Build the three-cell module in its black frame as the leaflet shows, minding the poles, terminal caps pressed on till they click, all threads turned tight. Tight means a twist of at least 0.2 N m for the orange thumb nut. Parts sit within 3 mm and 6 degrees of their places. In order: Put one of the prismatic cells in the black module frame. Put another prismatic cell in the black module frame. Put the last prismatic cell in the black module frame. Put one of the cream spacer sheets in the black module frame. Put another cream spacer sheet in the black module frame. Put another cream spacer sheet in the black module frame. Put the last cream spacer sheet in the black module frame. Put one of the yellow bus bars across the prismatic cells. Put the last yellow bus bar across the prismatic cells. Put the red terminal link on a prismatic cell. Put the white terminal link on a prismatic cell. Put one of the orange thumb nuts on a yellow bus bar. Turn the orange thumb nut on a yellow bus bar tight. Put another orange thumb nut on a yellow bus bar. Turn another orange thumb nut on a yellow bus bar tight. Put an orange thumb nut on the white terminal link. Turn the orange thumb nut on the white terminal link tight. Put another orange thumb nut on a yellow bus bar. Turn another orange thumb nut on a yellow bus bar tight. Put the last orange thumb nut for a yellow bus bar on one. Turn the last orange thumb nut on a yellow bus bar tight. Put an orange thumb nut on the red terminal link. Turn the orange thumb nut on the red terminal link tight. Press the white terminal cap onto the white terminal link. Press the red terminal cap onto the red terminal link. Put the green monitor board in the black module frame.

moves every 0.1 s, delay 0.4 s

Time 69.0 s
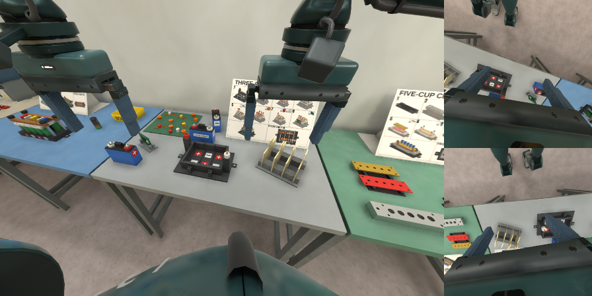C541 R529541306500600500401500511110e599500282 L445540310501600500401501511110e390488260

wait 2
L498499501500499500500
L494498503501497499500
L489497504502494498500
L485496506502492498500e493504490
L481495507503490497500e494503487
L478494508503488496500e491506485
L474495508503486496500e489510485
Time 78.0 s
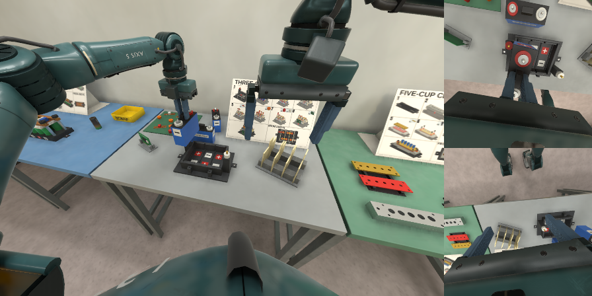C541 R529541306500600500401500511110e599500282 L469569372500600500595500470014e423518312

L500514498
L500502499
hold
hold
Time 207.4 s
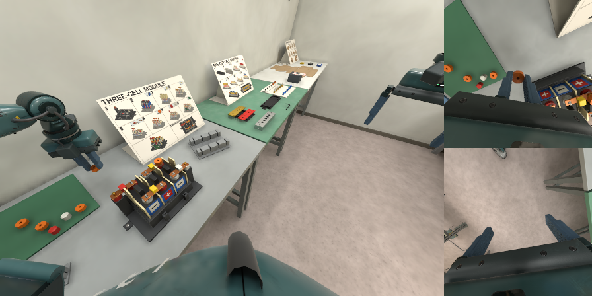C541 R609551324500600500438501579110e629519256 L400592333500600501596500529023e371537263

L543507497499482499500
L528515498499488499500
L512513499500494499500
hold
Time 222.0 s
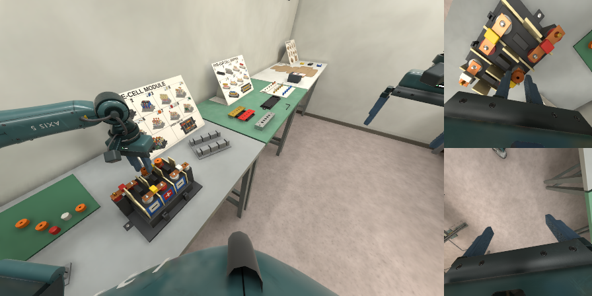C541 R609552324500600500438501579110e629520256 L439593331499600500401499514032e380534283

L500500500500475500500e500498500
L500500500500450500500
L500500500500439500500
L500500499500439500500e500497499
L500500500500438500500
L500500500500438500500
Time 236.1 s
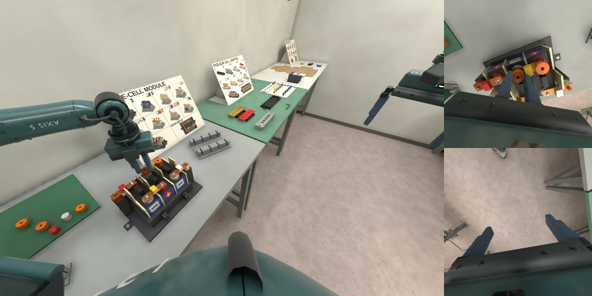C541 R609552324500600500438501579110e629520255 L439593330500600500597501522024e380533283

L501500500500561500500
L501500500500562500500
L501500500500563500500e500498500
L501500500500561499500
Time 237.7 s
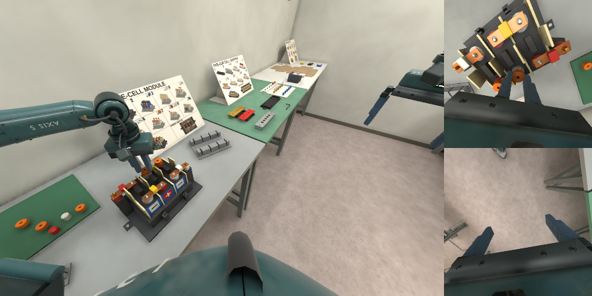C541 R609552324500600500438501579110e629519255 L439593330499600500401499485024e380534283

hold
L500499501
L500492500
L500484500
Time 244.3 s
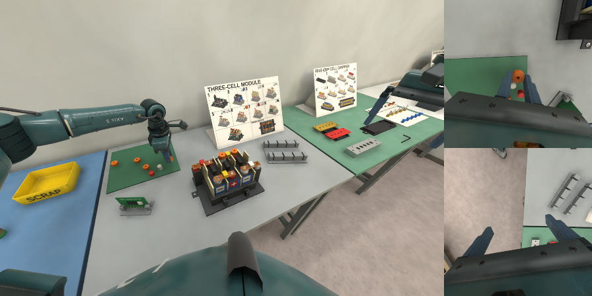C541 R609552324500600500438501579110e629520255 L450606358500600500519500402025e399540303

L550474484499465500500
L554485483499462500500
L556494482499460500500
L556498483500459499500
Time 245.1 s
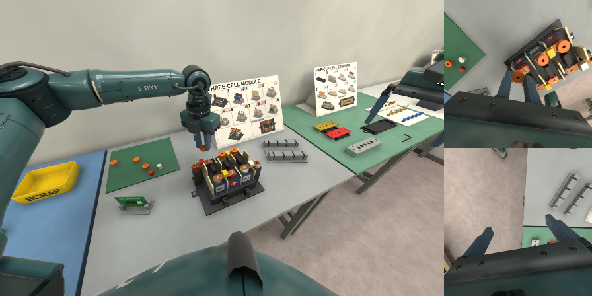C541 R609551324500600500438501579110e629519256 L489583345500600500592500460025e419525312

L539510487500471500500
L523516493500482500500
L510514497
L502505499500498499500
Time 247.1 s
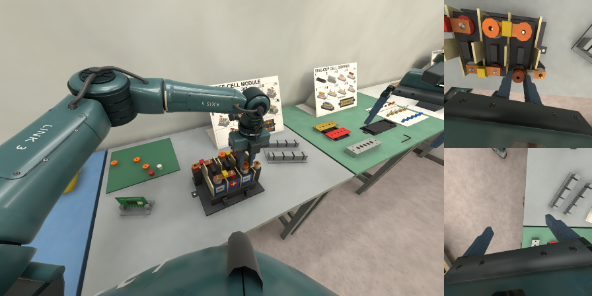C541 R609551324500600500438501579110e629519256 L521592335499600500598501518025e449526317

L499501500500559499500
L499501500500560500500
L499501500500559500500
L499501501500559500500
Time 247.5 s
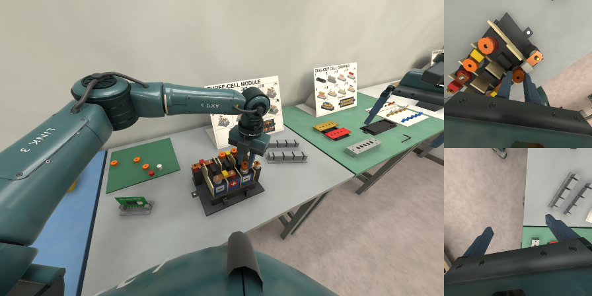C541 R609551324500600500438501579110e629519256 L521592335499600500578501437025e449529317

L499501501500559500500
L499501501500560500500
L499501501500561500500
L499501501500559500500e500500500
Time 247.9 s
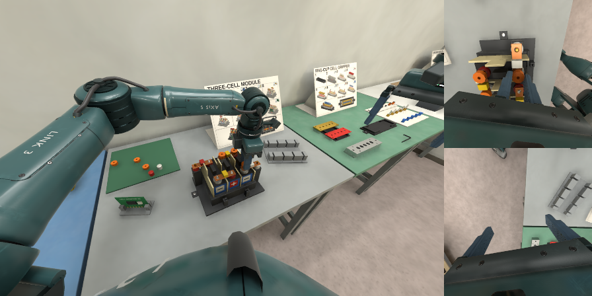C541 R609551324500600500438501579110e629519256 L521592335499600500504500400025e448531318

L499501501500560499500
L499501501500559499500
L499501501501559499500
L499501501501555500500
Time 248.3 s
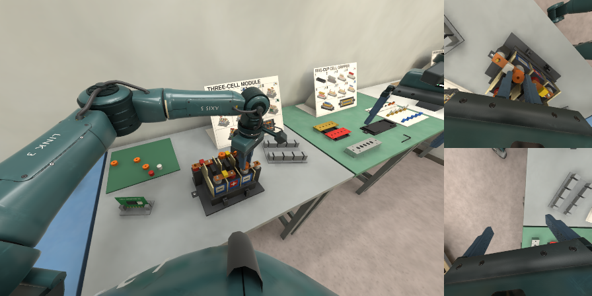C541 R609551324500600500438501579110e629519256 L521592335499600500426499433025e448533318

L499501501500536500500
L499501501500514500510
L498501501500502500507
hold
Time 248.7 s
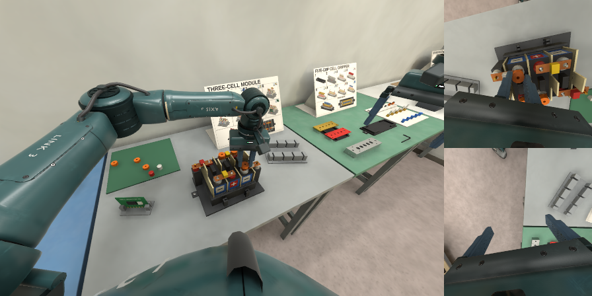C541 R609552324500600500438501579110e629520256 L521593335499600500401499512025e448534318

hold
L501500499
hold
hold
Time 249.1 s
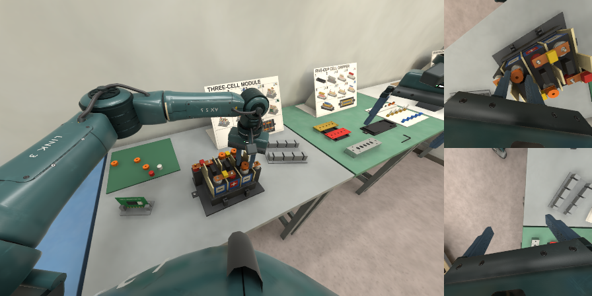C541 R609552324500600500438501579110e629520255 L521593336499600500406499533032e448535318

hold
L500500500500476500500
L500499500500452500500
L500499500500441501500
L501500500500440501500
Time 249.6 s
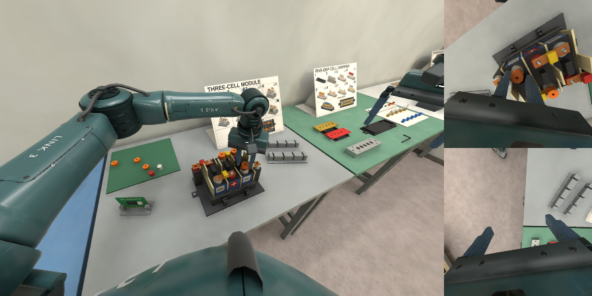C541 R609552324500600500438501579110e629520255 L521593335499600500406499533032e448535318

L501500500500441500500
L501500499500440500500e499493499
L500499499500440500500
L501499499500440500500
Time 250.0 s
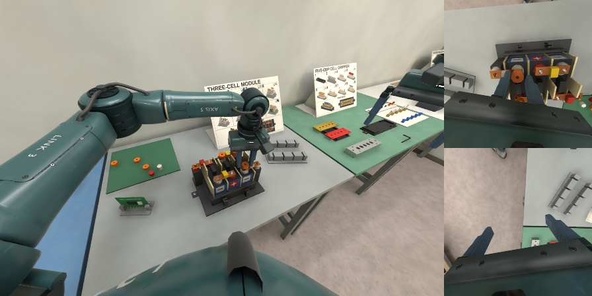C541 R609552324500600500438501579110e629520255 L521593335499600500402499478032e448534318

L500499500499440500500
L500500500499441500500
L500500500500440501500
L500500500500440501500
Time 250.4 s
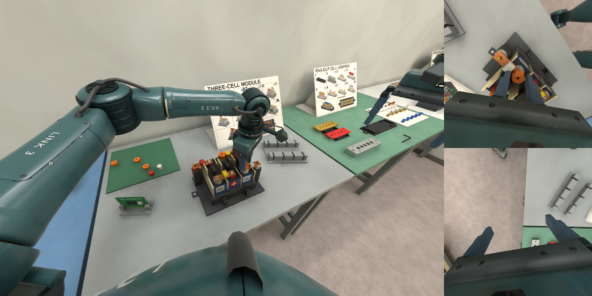C541 R609551324500600500438501579110e629519256 L522592335499600500453500412032e449531318

L500500500500440500500
L500500500500440500500
L500500500500440500500
L500500500500440501500
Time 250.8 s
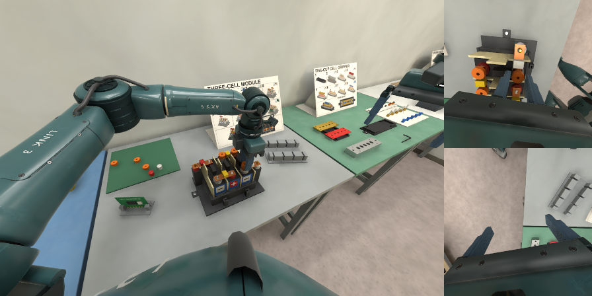C541 R609551324500600500438501579110e629519256 L522592335499600500537500407032e449530317

L500500500499440501500e503493499
L501500500500441500500
L500500500500440500500
L500500499500444500500
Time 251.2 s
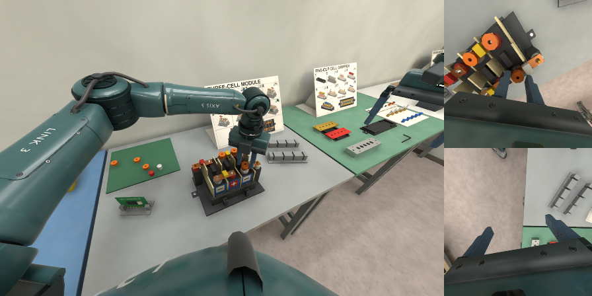C541 R609551324500600500438501579110e629519256 L522592335499600500595501467032e449529317

L500500500500463500500
L500500500500486500486
hold
hold
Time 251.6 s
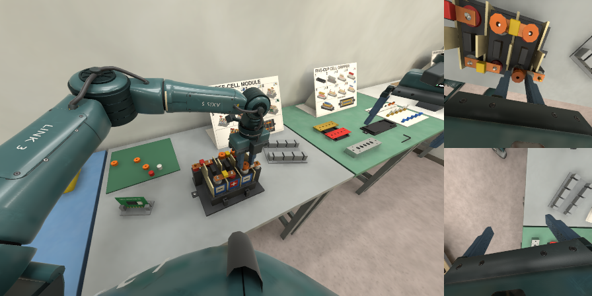C541 R609551324500600500438501579110e629519256 L522592335499600500586501551032e450526317

hold
L500500500499504500500
L500500500500525500500
L500500500500548500490
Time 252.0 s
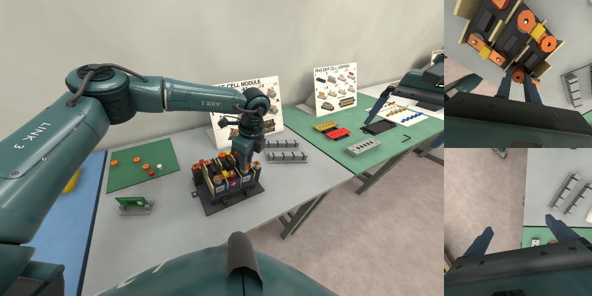C541 R609551324500600500438501579110e629519255 L522592335499600500565500576025e450525317

L500500500500559500500
L500500500500562500500
L500500500500562499500
L500500501500561499500
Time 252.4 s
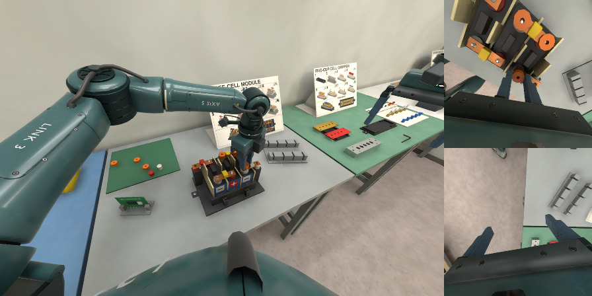C541 R609551324500600500438501579110e629519256 L522592335499600500575500566025e450526317

L501500501501561499500
L501500501501562499500
L501500500500561499500
L501500500500562499500e498501500
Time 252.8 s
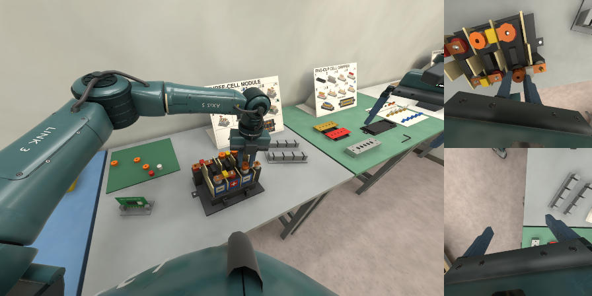C541 R609551324500600500438501579110e629519256 L521592335499600500599501484025e449529317

L501500500500562499500
L501500500500561499500
L501500500499561499500
L501500500499562499500
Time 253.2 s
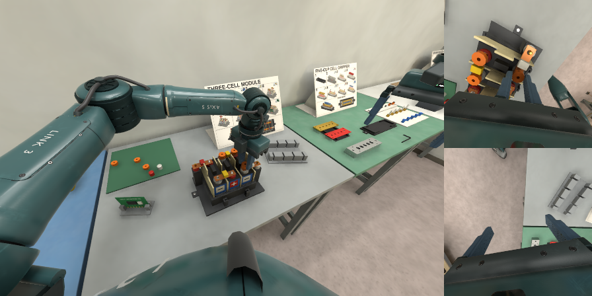C541 R609551324500600500438501579110e629519256 L521593335498600500551501414025e449531318

L501500499500562499500
L501500499500562499500
L501500499500562500500
L501500499500562500500
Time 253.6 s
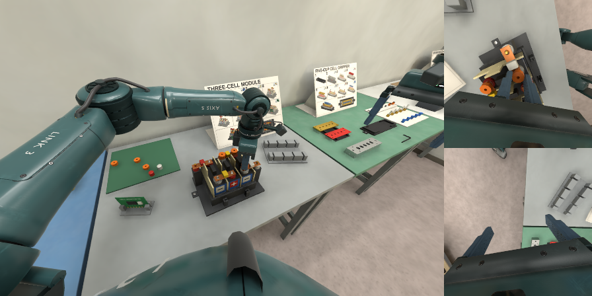C541 R609551324500600500438501579110e629519255 L521593335499600500464500407025e449532318

L500500499500561499500
L500500499499558499500
L500500499500537500500
L500500499500514500510
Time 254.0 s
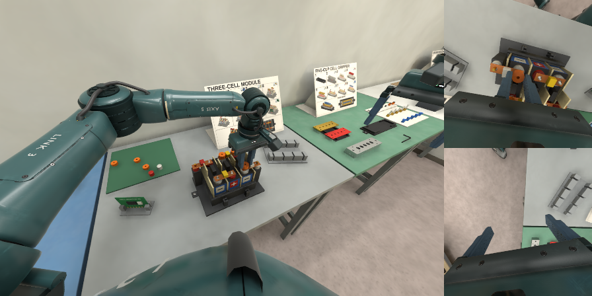C541 R609551324500600500438501579110e629519255 L522593335499600500405499470025e449534318

L500500499500503500507
hold
hold
hold
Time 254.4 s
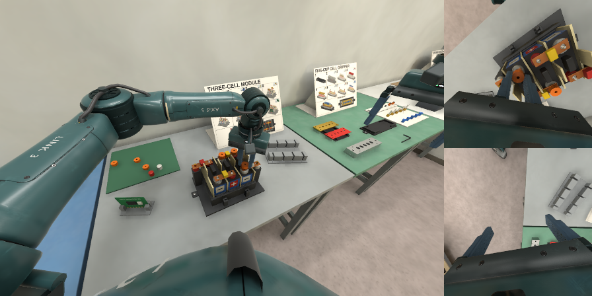C541 R609552324500600500438501579110e629519255 L522593335499600500409499542025e448535318

hold
L500500500500476500500
L500500500500451500500
L500500500499440500500e501496500
L500500501499439500500
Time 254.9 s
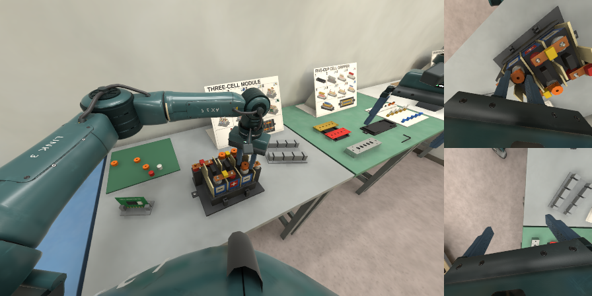C541 R609551324500600500438501579110e629519255 L522593335499600500411499545032e448535318

L500500501500439501500
L500500500500439501500
L500500499500440500500
L499500500500440500500
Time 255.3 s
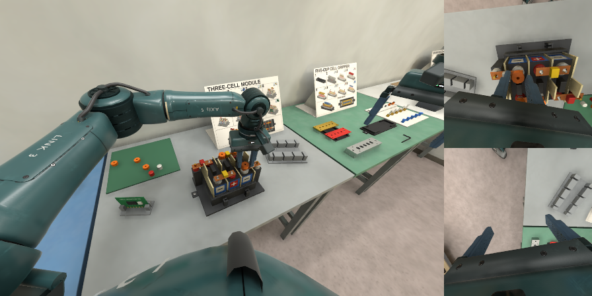C541 R609551324500600500438501579110e629520256 L522593335499600500402499480032e448534318

L499500500500439500500e501494500
L500499500500439500500
L501499500500440500500
L500500500499440501500
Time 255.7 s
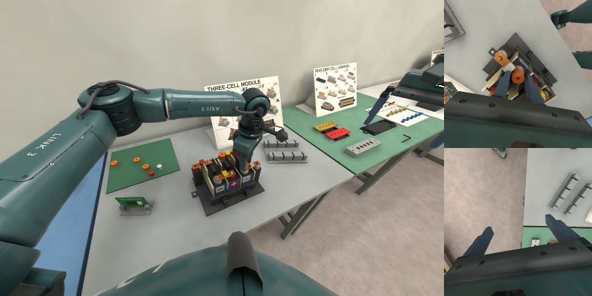C541 R609552324500600500438501579110e629520256 L522593335499600500453500412032e449533318

L500500500499439501500
L500500500500439500500
L500500500500439500500
L500500500500439500500e501493499
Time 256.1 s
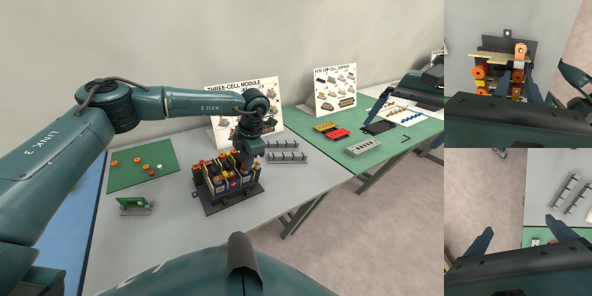C541 R609552324500600500438501579110e629520255 L522593335499600500538500408032e449531318

L500500500500439501500
L500500500500439501500
L500500500500438500500
L500500500499442500500
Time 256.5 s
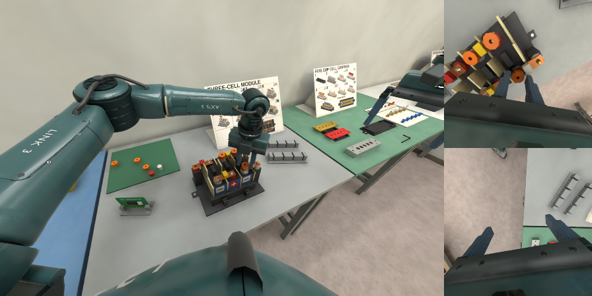C541 R609552324500600500438501579110e629520255 L522593335499600500596500471032e449530317

L500500500499463500500
L500500500500487500486
hold
hold
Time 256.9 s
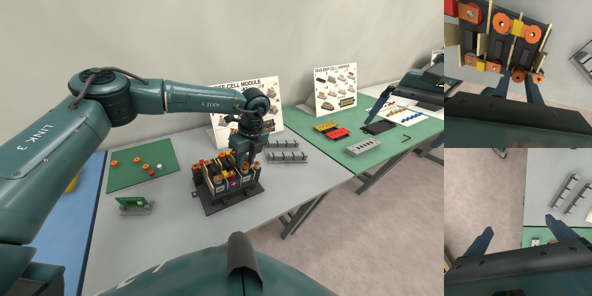C541 R609551324500600500438501579110e629519255 L521593335499600500583500556032e449527317

hold
L500500500500504500500
L500500500500525500500
L500500500500547500490
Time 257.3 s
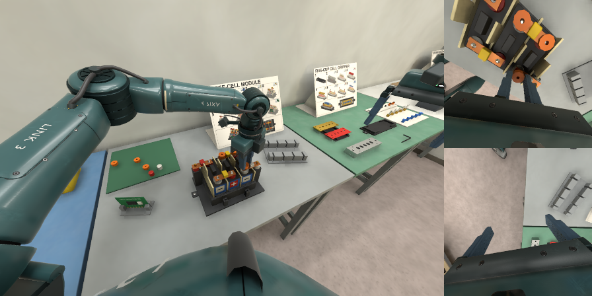C541 R609551324500600500438501579110e629519256 L521593335499600500569500572024e449526317

L500500500500559500500
L500500500500562500500
L500500500500562499500
L500500501500562499500
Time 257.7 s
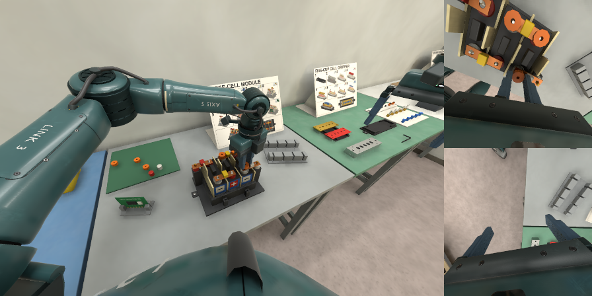C541 R609551324500600500438501579110e629519255 L522593335499600500584501554024e449526317

L500500500501562499500e498501500
L500500500501562499500
L500500500500561499500
L500500500500561500500
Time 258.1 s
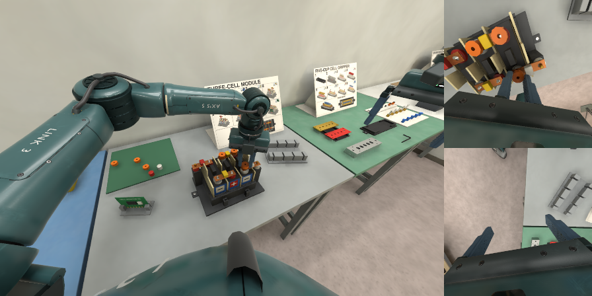C541 R609551324500600500438501579110e629519255 L521593335499600500595501469024e449529317

L500500500500562500500
L500500500500562500500
L500500500500562499500
L500500500500561499500
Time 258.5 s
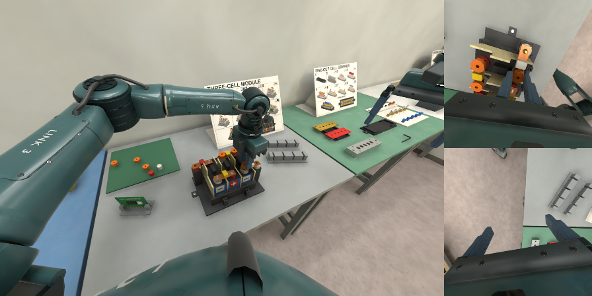C541 R609551324500600500438501579110e629519256 L521592335499600500535500406024e449530317

L500500500500561499500
L500500500501562500500
L500500500501562499500
L500500500500562499500
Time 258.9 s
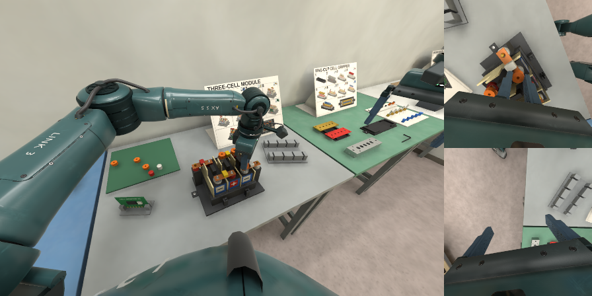C541 R609551324500600500438501579110e629519256 L521592335499600500449499414024e449532318

L500500500500562500500
L500500500500557500500
L500500500500537500500
L500500500500514500510
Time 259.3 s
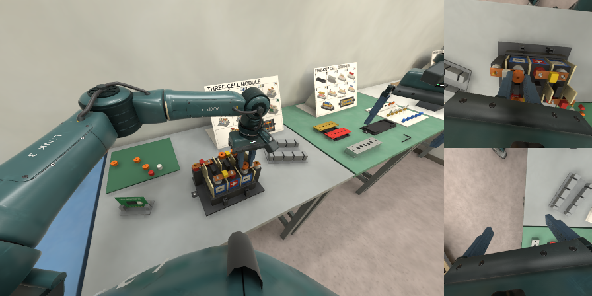C541 R609551324500600500438501579110e629519256 L522592335499600500401499486024e448534318

L500500500500502500508
hold
hold
hold
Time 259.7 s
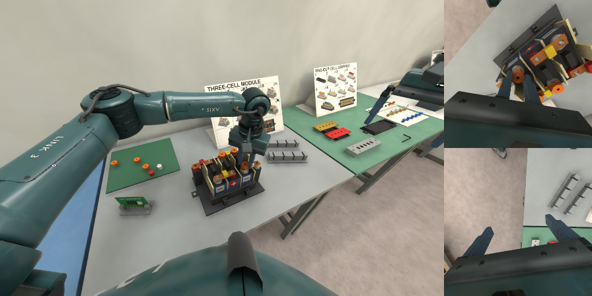C541 R609551324500600500438501579110e629519256 L522592335499600500413499550024e449535318

hold
L500500500500476500500e500497500
L500500500500452500500
L500500500500441500500
L500501500500440500500
L500500500500439500500
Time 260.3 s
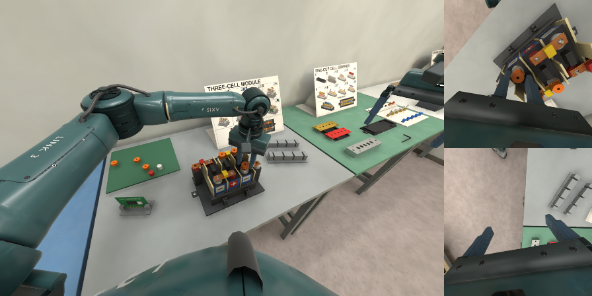C541 R609551324500600500438501579110e629519256 L522592335499600500413499550032e449535318

L500500500500439500500e501495500
L500500500499440500500
L500500500499440500500
L500500500500440500500
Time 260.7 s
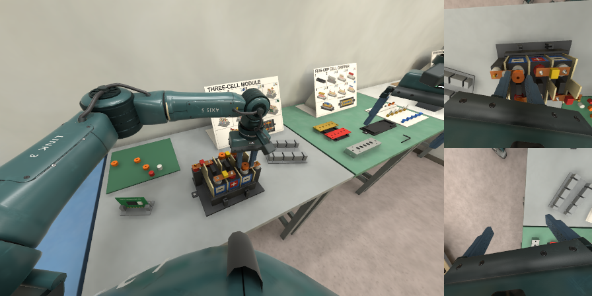C541 R609552324500600500438501579110e629520255 L522593335499600500403499476032e449534318

L500499500500439501500
L500500500500440501500
L500500500500440500500e500493499
L500500500500439500500
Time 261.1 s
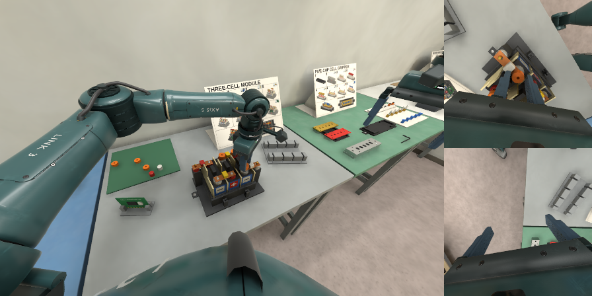C541 R609552324500600500438501579110e629520255 L522594335499600500456499410032e449533318

L500500500500440500500
L501499500500439501500
L500500500499439501500
L500500500499440500500
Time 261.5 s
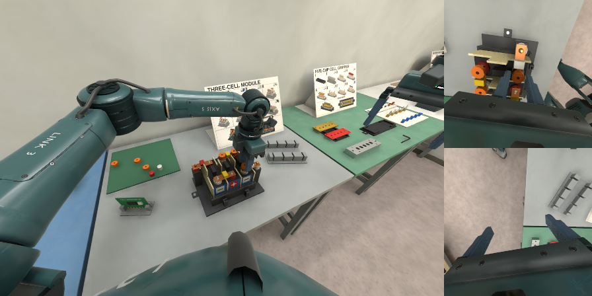C541 R609552324500600500438501579110e629520255 L522593335499600500541500409032e449531318

L500500500500441500500
L500500500500441501500
L500500500500444501500
L500500500500463500500
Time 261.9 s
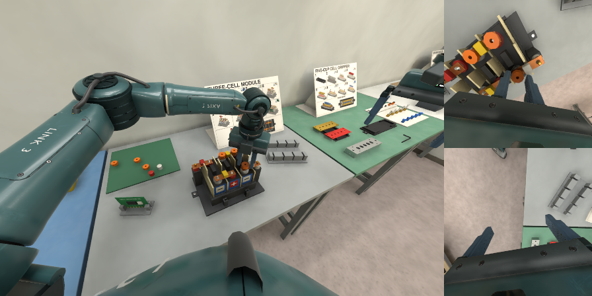C541 R609551324500600500438501579110e629519256 L522593335499600500596501473032e449529317

L500500500500486500486
hold
hold
hold
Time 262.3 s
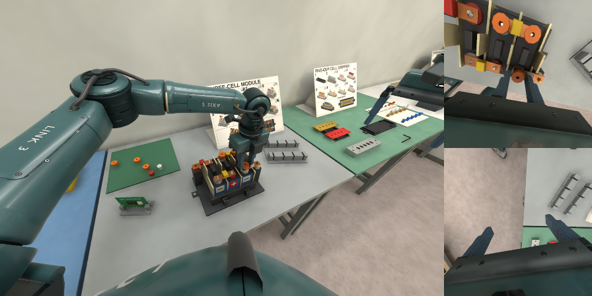C541 R609551324500600500438501579110e629519256 L522593335499600500584501554032e450527317

L500500500500504500500
L500500500500525499500
L500500500500547499490
L500500500500559499500
